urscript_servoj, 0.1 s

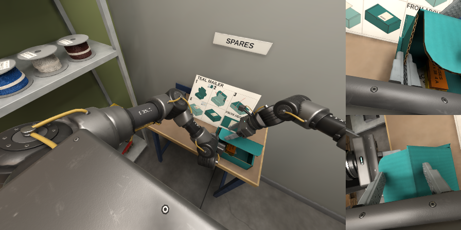R joints 83 14 -103 70 -53 22 -118, 572 -24 198, -15 50 -85, 99 2 -17, 68. L joints 69 -1 -126 87 -38 -87 -17, 570 23 118, 92 1 -39, 1 -100 0, 3. Torso joints 930. Base. Camera 116 40 771, 54 34 -77, 53 -85 0
servoj([1.4472, 0.2421, -1.7923, 1.2139, -0.9287, 0.3925, -2.0634]) # right
rq_move(97) # right
servoj([1.1962, -0.0099, -2.1913, 1.5235, -0.6573, -1.5119, -0.2913]) # left
rq_move(249) # left
set_torso([0.930])
set_base([0.000, 0.000, 0.0000])

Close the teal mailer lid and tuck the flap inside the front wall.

servoj([1.4505, 0.2320, -1.7953, 1.1901, -0.9448, 0.4266, -2.0625]) # right
servoj([1.1952, -0.0110, -2.1911, 1.5223, -0.6562, -1.5149, -0.2902]) # left
rq_move(222) # left
set_base([0.000, 0.000, -0.0003])
